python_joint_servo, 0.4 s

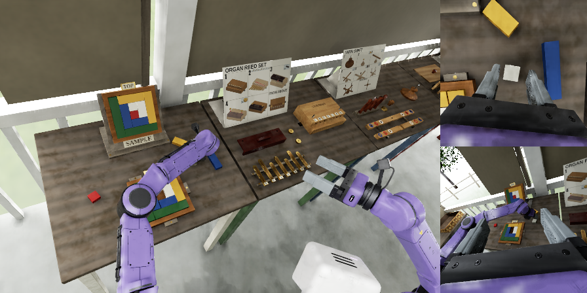R joints 142 80 88 127 104 56 11, 413 -152 470, 63 73 -26, 69 -68 -24, 94. L joints 96 17 76 60 59 83 34, 698 122 62, 37 8 -93, 21 -98 0, 49. Torso joints 676. Base. Camera 47 239 1003, 59 -19 -78, -2 -97 22
right.servo_j([2.473, 1.400, 1.542, 2.213, 1.814, 0.970, 0.187])
right.gripper.move(0.094)
left.servo_j([1.678, 0.298, 1.323, 1.051, 1.025, 1.447, 0.600])
left.gripper.move(0.049)
torso.move(0.676)
base.move(0.000, 0.000, 0.000)

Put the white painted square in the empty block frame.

left.servo_j([1.649, 0.298, 1.321, 1.046, 1.014, 1.416, 0.620])
